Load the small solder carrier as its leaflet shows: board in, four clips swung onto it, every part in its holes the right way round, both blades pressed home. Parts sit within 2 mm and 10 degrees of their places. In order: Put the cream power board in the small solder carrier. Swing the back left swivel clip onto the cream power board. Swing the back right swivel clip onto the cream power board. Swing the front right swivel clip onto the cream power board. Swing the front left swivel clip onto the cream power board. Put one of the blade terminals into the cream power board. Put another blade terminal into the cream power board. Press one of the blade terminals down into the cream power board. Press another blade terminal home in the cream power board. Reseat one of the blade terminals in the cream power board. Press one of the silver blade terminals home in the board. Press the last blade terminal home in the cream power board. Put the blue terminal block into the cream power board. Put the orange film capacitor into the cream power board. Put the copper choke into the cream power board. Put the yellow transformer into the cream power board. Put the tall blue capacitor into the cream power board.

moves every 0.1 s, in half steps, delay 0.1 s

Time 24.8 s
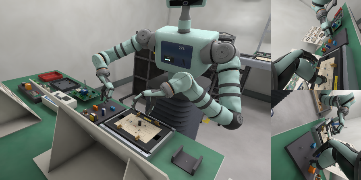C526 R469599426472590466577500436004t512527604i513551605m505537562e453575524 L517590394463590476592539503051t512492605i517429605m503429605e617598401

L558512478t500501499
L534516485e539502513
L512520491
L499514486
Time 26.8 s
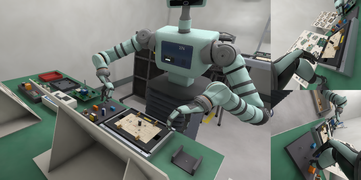C526 R469599426472590466577500436004t512527604i513551605m505537562e453575524 L546594370468591472587540530052t513493605i517429605m503429605e643595407

hold
hold
hold
hold
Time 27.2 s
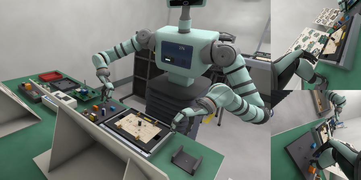C526 R469599426472590466577500436004t512527604i513551605m505537562e453575524 L547594369469591472586540532052t513493605i517429605m503429605e644595408

hold
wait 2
R501508507
R501516510
R501518507500498500500
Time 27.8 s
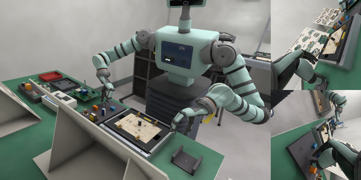C526 R469601426471590466577500436004t512527604i513551605m505537562e454576525 L547594369469591472586540532052t513493605i517429605m503429605e644595408

R503516504
R502510501 L501498503
R501504503
R501500503
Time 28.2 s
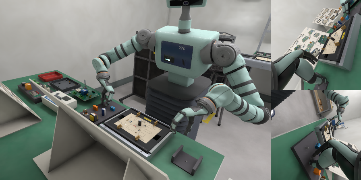C526 R469604427472590466577500436004t512527604i513551605m505537562e455577526 L547594369469591472586540532052t513493605i517429605m503429605e644595408

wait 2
Rt500504500i500495500
hold
Rt500504500i500494500
Rt500504500i501494499
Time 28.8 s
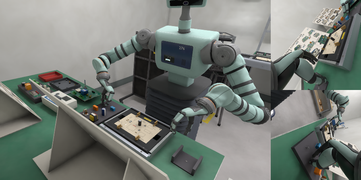C526 R469604427472590466577500436000t512530604i513548606m505537562e455577526 L547594370469591472586540532052t513493605i517429605m503429605e644595408

hold
Rt500504500
R503488499t500501500i500499500
R505474498t501503499i501496499m500500498
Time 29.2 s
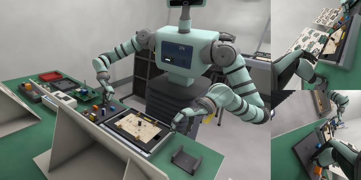C526 R469604427472590466577500436000t513533605i514544605m505537562e454577525 L547594370469591472586540532052t513493605i517429605m503429605e644595408

R519468487499502497500m500500497e498496476
R539468471497504496500t501504499i501495499e505504459
R555472460497504496500t500504499i500496499m500500498e508506445
R567474450497504496500m500500498e515508433
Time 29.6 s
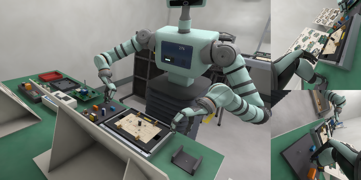C526 R475598422473590466576498435000t513533604i514543606m505537559e455577517 L547594370469591472586540532052t513493605i517429605m503429605e644595408

R573480444495504497500
R574484443495504497500
R574488445496504495500
R574490445496504495500
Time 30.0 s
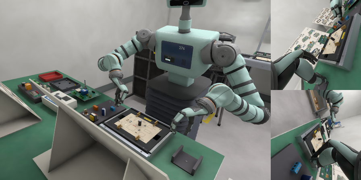C526 R491594409474590465574495432000t512533604i514543605m505537558e460579501 L547594369469591472586540532052t513493605i517429605m503429605e644595408

R571494448496504495500
R559500455496504495500
R545506468496504495500e537520466
R529512482496504495500
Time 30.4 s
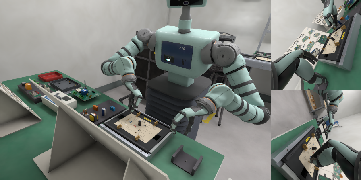C526 R505594397476590463571491430000t512533604i514543605m505537558e468581489 L547594369469591472586540532052t513493605i517429605m503429605e644595408

R514512492495504497500
R505506498
hold
hold
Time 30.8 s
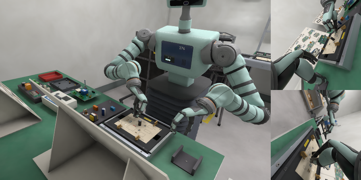C526 R508597395477589462569488429000t512533604i514543605m505537558e470584488 L547594369469591472586540532052t513493605i517429605m503429605e644595408

hold
hold
hold
R498496503
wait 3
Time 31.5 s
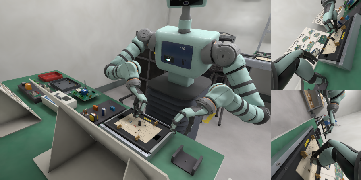C526 R508597395477589462569488429000t512533604i514543605m505537558e470584489 L547594369469591472586540532052t513493605i517429605m503429605e644595408

R500500504500500496500
R500502504499500493500
R501500503498500495500
R501500503
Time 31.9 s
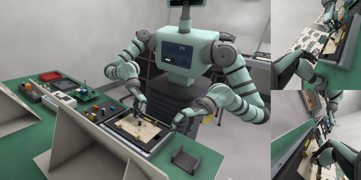C526 R508598395480590461569485429000t512533604i514543605m505537558e470585490 L547594369469591472586540532052t513493605i517429605m503429605e644595408

R499502502
R499502502
R501500503
R501502503
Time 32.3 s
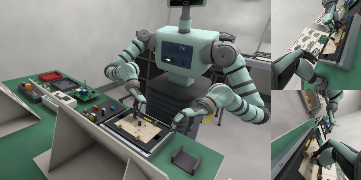C526 R508598395480590461569485429000t512533604i514543605m505537558e471585490 L547594369469591472586540532052t513493605i517429605m503429605e644595408

hold
Rt502504499
hold
hold
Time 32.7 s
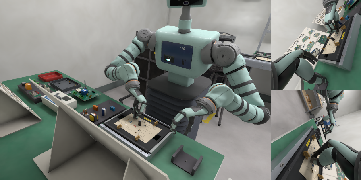C526 R508599395480590461569485429000t512533604i514543605m505537558e471585490 L547594369469591472586540532052t513493605i517429605m503429605e644595408

R499492502
R499488502
R501488503
R501490503
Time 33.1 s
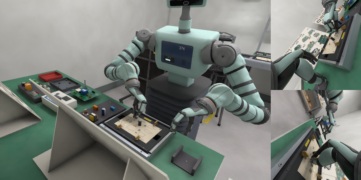C526 R508597395480590461569485429000t513533604i514543605m505537558e470584490 L547594369469591472586540532052t513493605i517429605m503429605e644595408

hold
hold
hold
R499500502502498501500
R499502502503496502500
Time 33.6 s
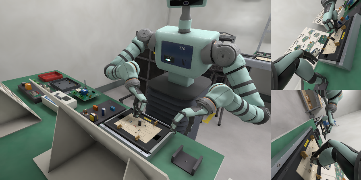C526 R508597395480590462569486429000t513533604i514543605m505537558e470584489 L547594369469591472586540532052t513493605i517429605m503429605e644595408

R501502503
R501502503
R501502503
hold
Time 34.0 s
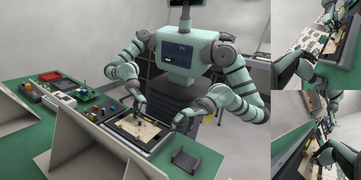C526 R508598395480590463570487430000t513533604i514543605m505537558e470584489 L547594369469591472586540532052t513493605i517429605m503429605e644595408

R501500503
hold
R501500503
hold
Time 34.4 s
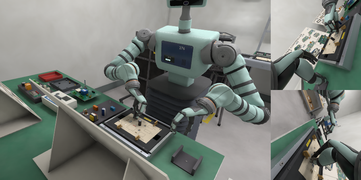C526 R508599395480590463570487430000t513533604i514543605m505537558e470584489 L547594369469591472586540532052t513493605i517429605m503429605e644595408

hold
hold
R499496502501500498500t501502499i500498499
R499496502502500497500t500501500i500501500
Rt500499500
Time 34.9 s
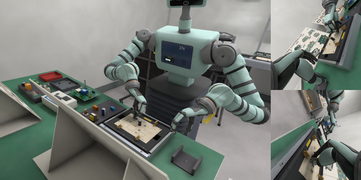C526 R508599395481591463570486430000t512532605i514542605m505537558e470584489 L547594369469591472586540532052t513493605i517429605m503429605e644595408

R500498504499500502500t500499500i499503501
Rt500498500i499504501
R499496502501500498500t500497500i499505501
R499496502501500498500t501494500i499509500m500500502
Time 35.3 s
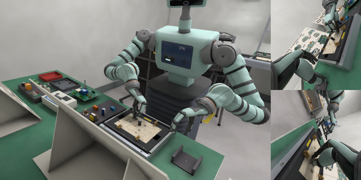C526 R508599395481591463570487430000t512530605i514544606m505537558e470584489 L547594369469591472586540532052t513493605i517429605m503429605e644595408

R500494504497500501500t501497500m500500503
R496482507496500503500i499506499m500500503
R489472515
R475474532501498503500i500501500m500500502
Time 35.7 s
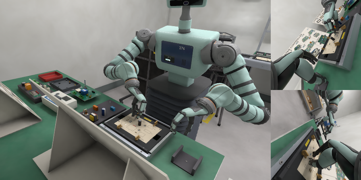C526 R507596397480590462570486430005t513527605i513551605m505537561e468583490 L547594369469591472586540532052t513493605i517429605m503429605e644595408

R461480549503496504500
R449488563504496505500
R442496571504496505500e462490568
R438500573504496505500e467492575
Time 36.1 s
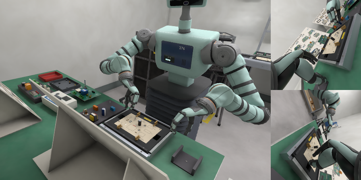C526 R496594409478590463573490432005t513527605i513552605m505537562e460580502 L547594369469591472586540532052t513493605i517429605m503429605e644595408

R438502573504496505500e469488579
R438506573504496505500e473484581
R441510572504496505500e478484580
R449512563504496505500e486484570
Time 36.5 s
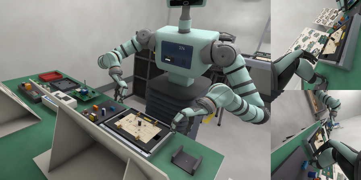C526 R483595426476590465575494434005t513527605i513552605m505537563e454577521 L547594370469591472586540532052t513493605i517429605m503429605e644595408

R457514552506496506500e493486558
R470518538506496506500e497492537
R482518524504496505500
R491510511
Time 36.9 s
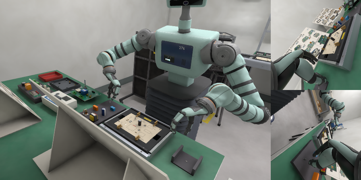C526 R476599434474591467577499437005t513527605i513552605m505537563e454575531 L547594370469591472586540532052t513493605i517429605m503429605e644595408

hold
hold
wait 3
R503498499
hold
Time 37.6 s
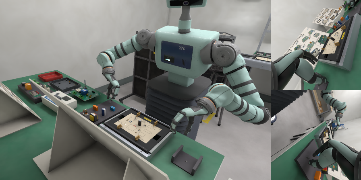C526 R475600434473591467577500437005t513527605i513552605m505537563e454575531 L547594370469591472586540532052t513493605i517429605m503429605e644595408

hold
hold
R501504503499502502500
R501512503
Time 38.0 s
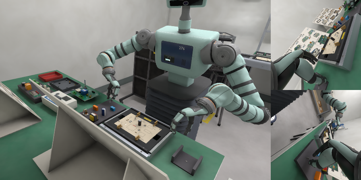C526 R476601434473590467577500436005t513527605i513552605m505537563e454576531 L547594370469591472586540532052t513493605i517429605m503429605e644595408

R501514503
R501512503
R502508501
R502504501
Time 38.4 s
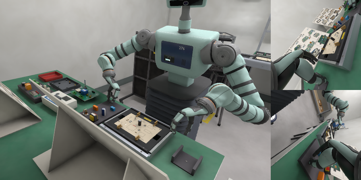C526 R476604434472590467577500436005t513527605i513552605m505537563e455577532 L547594370469591472586540532052t513493605i517429605m503429605e644595408

hold
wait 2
Rt500506500i501495500
hold
Rt499506500i500494500
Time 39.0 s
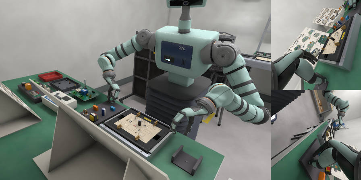C526 R476604434472590467577500436001t513529605i514550606m505537563e455578532 L547594370469591472586540532052t513493605i517429605m503429605e644595408

Rt499506500i500494500
R503488499t500504500
R508474493t501506498i501494498m500500499
R520468477498502499500m500500497
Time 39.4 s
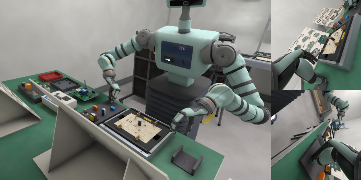C526 R476602434472590467577500436000t512534605i514545606m505537562e454577530 L547594370469591472586540532052t513493605i517429605m503429605e644595408

R535470458497504496500t501507498i501494498
R549472441496504495500m500500497
R559474428496504495500e519516410
R565478424496504495500t500506498m500500498
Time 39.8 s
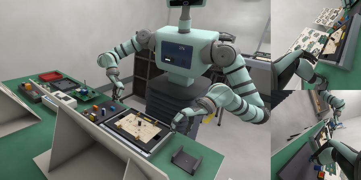C526 R484597423474590466575497434000t513535605i514545606m505537559e456578514 L547594370469591472586540532052t513493605i517429605m503429605e644595408

R565484424496506495500
R561488429494506494500
R555494435494504494500
R544504451496504495500
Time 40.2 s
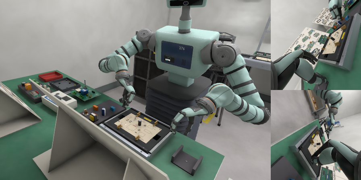C526 R498594405476591465572492431000t512535605i514545606m505537558e463580496 L547594369469591472586540532052t513493605i517429605m503429605e644595408

R527512472495506497500
R514512487495504497500
hold
R501500503498500499500
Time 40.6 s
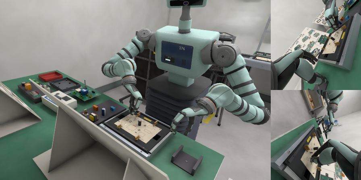C526 R503597399477590463570489429000t512535605i514545606m505537558e466582493 L547594369469591472586540532052t513493605i517429605m503429605e644595408

hold
hold
R499498502499500497500
R498502503497498496500
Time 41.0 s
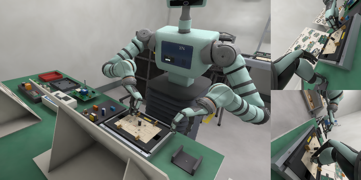C526 R503597399478590463570488429000t512535605i514545606m505537558e467583493 L547594369469591472586540532052t513493605i517429605m503429605e644595408

R499504506
R500502504
R501500503
R501500503e507508499
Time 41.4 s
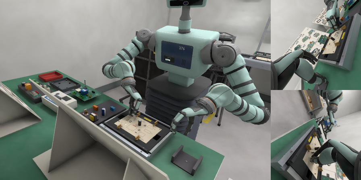C526 R503598399479590462570487430000t512535605i514545606m505537558e467584494 L547594369469591472586540532052t513493605i517429605m503429605e644595408

R501502503
R501502503
hold
R499498502
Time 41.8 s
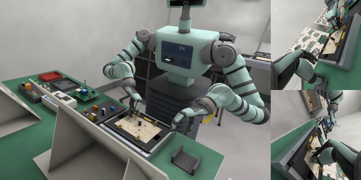C526 R503599399479590462570487430000t512535605i514545606m505537558e468585494 L547594369469591472586540532052t513493605i517429605m503429605e644595408

hold
hold
Rt502505498
hold
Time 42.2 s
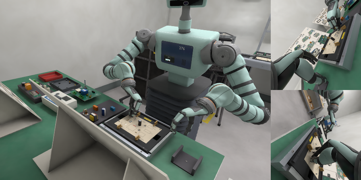C526 R503599399479590462570487430000t512535605i514545606m505537558e468585494 L547594369469591472586540532052t513493605i517429605m503429605e644595408

hold
hold
hold
R498492503
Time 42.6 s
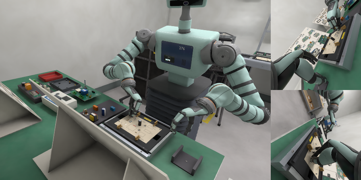C526 R503599399479590462570487430000t513535604i514544606m505537558e468585494 L547594369469591472586540532052t513493605i517429605m503429605e644595408

R498486503
R501486503
R501490503
R501494503
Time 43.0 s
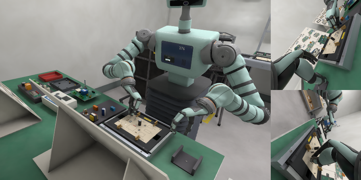C526 R503597399479590462570487430000t513535605i514544606m505537558e467584494 L547594369469591472586540532052t513493605i517429605m503429605e644595408

hold
hold
R501500503496498500500
R501502503494496499500
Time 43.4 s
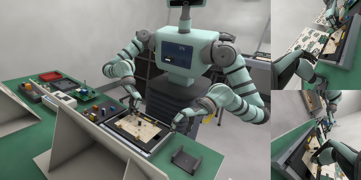C526 R503597399479590461570486430000t513535605i514544606m505537558e467584495 L547594369469591472586540532052t513493605i517429605m503429605e644595408

R501502503496496500500
R499500502
R499500502
R501502503
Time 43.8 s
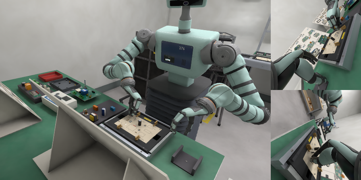C526 R503598399480589459572484432000t513535605i514544606m505537558e467585496 L547594369469591472586540532052t513493605i517429605m503429605e644595408

hold
R501500503
hold
hold
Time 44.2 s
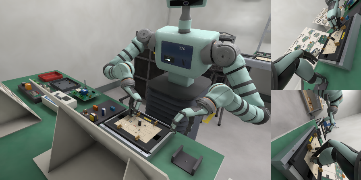C526 R503599399480589459572484432000t513535605i514544606m505537558e467586496 L547594369469591472586540532052t513493605i517429605m503429605e644595408

hold
Lt504498500i500497500m500499500
Lt525486499i501487498m500491501
Lt543465489i503467489m500472499
Lt541447474i504460481m500455489
Lt516439462m501459484
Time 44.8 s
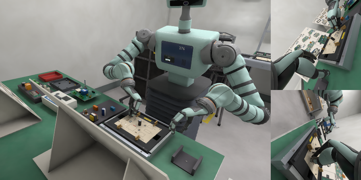C526 R503599399480589459572484432000t513535605i514544606m505537558e467586496 L547594369469591472586540532053t548472601i519405600m503409606e644595408

Lt492451467
Lt485471479i501493493m500491492
Lt494490491i501498498m500498497
Lt496497499i500512507m500507504
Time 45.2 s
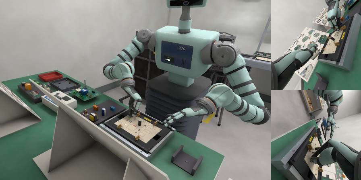C526 R503599399480589459572484432000t513535605i514544606m505537558e467586496 L547594369469591472586540532023t551415563i522383585m504376591e644595408

Lt501502502i498534511m500526511
Lt503504504i497542504m500543506
Lt503504504i498533495m500540499
Lt503503503i499516495m500524495
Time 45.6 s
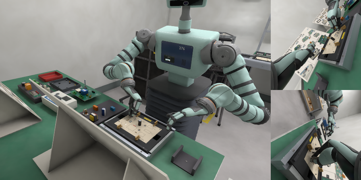C526 R503599399480589459572484432000t513535605i514544606m505537558e467586496 L547594369469591472586540532000t552417565i520421594m504412600e644595408

Lt501502501i500507496m500510496
Lm500505497
Rt500505499i501494498
Rt500503499i501497499 L495494504501504498500i500512493m500514491
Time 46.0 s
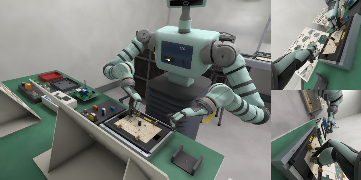C526 R503599399480589459572484432000t513535605i514544606m505537558e467586496 L547594369469591472586540532000t553419567i519432588m504429594e644595408

Rt500501500i500501500 L488490509500512496500i500519484m500522482
Rt501499500 L480490516501520494500i500518482m500520480
Rt500498500i499502500 L470490520501526489500i499510489m501512487
Rt500498500 L463492525503534486500i500501499m500501499
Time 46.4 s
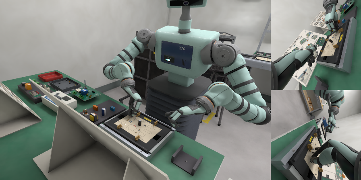C526 R503599399480589459572484432000t513534605i514546606m505537558e467586496 L544593372470592476591536522000t554420567i519452571m505451575e642591401

Rt500497500i499503500 L457494528504542484500t499499500i500501499m500501499
R497490505t500492500i499508500m500500502 L453496531504546481500t497498500e449464444
R493476508t500487500i499513500 L451498534504546481500t495498499e437470449
R480472519502498501500t500485500i499514500m500500502 L448502535505546482500t497499499i500501499m500501498e431472455
